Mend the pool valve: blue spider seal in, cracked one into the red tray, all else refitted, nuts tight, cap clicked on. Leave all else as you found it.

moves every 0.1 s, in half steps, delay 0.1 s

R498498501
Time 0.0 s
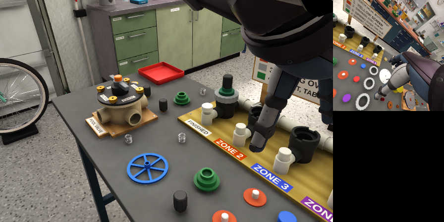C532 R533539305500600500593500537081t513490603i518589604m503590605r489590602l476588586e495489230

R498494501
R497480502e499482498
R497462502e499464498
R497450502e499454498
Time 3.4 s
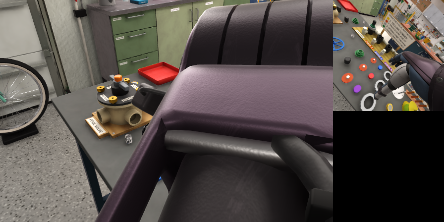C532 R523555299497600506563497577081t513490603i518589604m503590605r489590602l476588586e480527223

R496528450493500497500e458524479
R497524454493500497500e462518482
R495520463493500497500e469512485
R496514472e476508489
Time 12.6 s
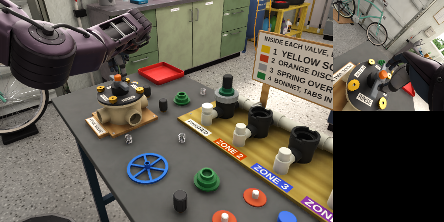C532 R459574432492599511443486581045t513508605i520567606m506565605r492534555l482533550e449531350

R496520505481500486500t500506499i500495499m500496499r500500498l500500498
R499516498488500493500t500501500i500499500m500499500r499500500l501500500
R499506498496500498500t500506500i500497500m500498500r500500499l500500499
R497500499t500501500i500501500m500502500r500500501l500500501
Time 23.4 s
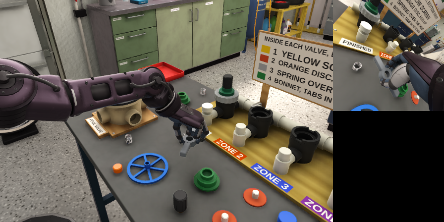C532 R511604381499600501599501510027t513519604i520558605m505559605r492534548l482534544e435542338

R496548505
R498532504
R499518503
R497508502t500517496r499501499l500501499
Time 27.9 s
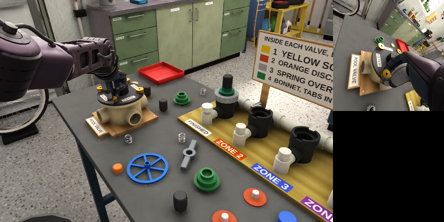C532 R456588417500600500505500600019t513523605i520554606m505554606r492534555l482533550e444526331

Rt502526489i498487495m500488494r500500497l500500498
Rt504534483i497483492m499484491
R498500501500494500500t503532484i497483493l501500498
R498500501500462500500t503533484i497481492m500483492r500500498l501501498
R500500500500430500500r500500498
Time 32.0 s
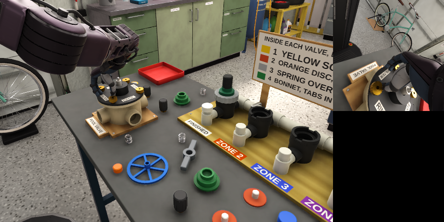C532 R447588423500600500414499551038t507513604i520563605m506564605r492533555l482533550e453526352

R515500464t506500501
R530502473t506496501
R538502492t503491501
R536502512t499489501
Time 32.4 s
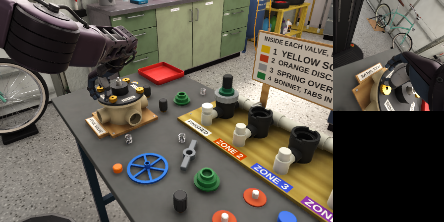C532 R449588417499600500414499551027t516524604i520563605m506564605r492533555l482533550e453524348

R521500529t497491501
R505498537t494494500
R485498536t493499500
R469500525t494504500
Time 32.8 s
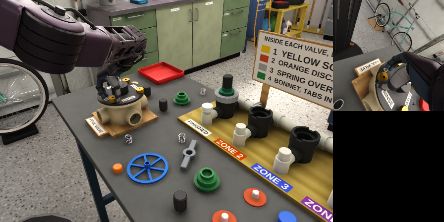C532 R454588421499600500414499552043t517508605i520563605m506564605r492533555l482533550e453526352

R462500508t497507500
R465500489t500509500
R477500472t503508500
R493500464t505505500
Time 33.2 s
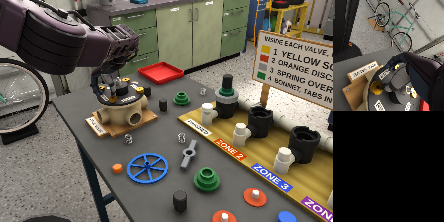C532 R448588423500600500414499551038t507513604i520563605m506564605r492533555l482533550e453527353

R516500466t506501500e504478476
R531500475t505497501
R541500493t502494501
R539500508t498493501
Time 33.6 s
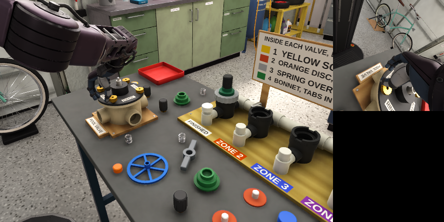C532 R449588417500600500414499551030t516521604i520563605m506564605r492533555l482533550e453523348

R524498511t497495500
Rt496497500
Rt497499500
Rt499501500
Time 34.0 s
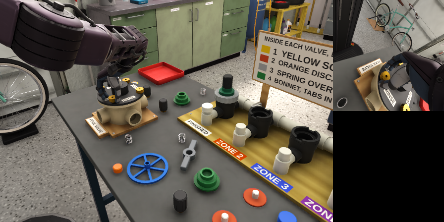C532 R454588418499600500414499551037t514514605i520563605m506564605r492533555l482533550e454524350

hold
hold
hold
hold
R500500500
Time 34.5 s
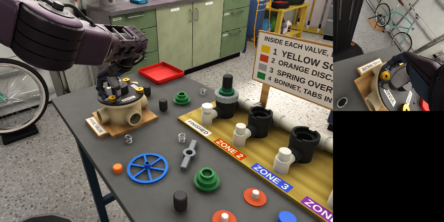C532 R454588418499600500414499551037t513514605i520563605m506564605r492533555l482533550e454524350

hold
hold
R498498504
R495498518
R489500531
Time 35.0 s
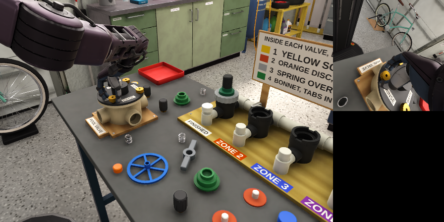C532 R455588418499600500414499551036t513514605i520563605m506564605r492533555l482533550e454524350

R478500533
R467500526
R461500506t502503499
R465498489t502503499
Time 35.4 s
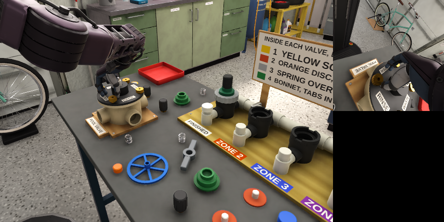C532 R451588424500600500414499551038t511513605i520563605m506564605r492533555l482533550e453526354

R478500474t503502500
R494500466
R513500468t502498501
R527500475t501496501
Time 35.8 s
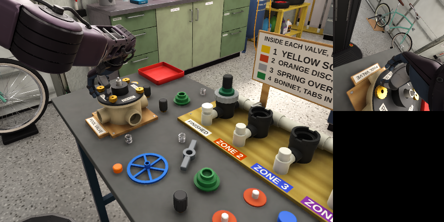C532 R447588420500600500414499551032t513519604i520563605m506564605r492533555l482533550e453525350

R534500494t498494501
R535502511t497494500
R520500527t496496500
R504500536t496499500
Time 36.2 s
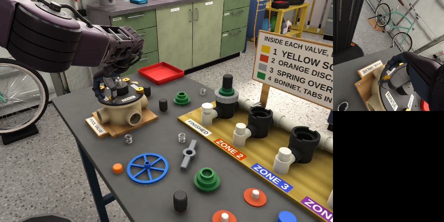C532 R453588417499600500414499552037t516514605i520563605m506564605r492533555l482533550e453524349

R484500534t496502500
R470498524499500498500t498503500
R461498506t500504500
R465498489t502503500
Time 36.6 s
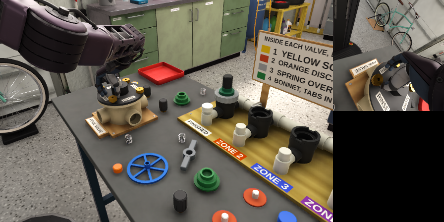C532 R451588424500600500414500551039t510512605i520563605m506564605r492533555l482533550e453526354

R478500474t502503500
R494500466t503501500
R514500467t503498500
R531500475t502496500
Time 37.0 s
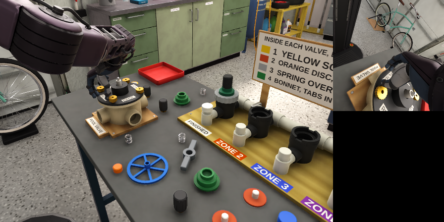C532 R446588420500600500414500551032t511519604i520563605m506564605r492533555l482533550e453525349

R544500491t500494500
R549498502t497502500i500495500m500495500
R534496504t497504500
R513498501t498499500m500495500
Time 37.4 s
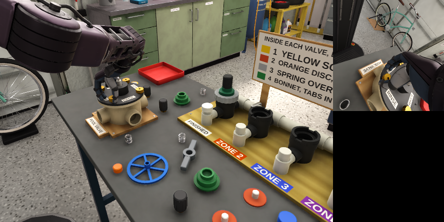C532 R454588416500600500414500552034t514516604i520562605m506563605r492533555l482533550e453524349

R502498499i500496500m500495500
Ri500496500m500495500
Ri500496500m500495500
R498500501i500495500m500495500
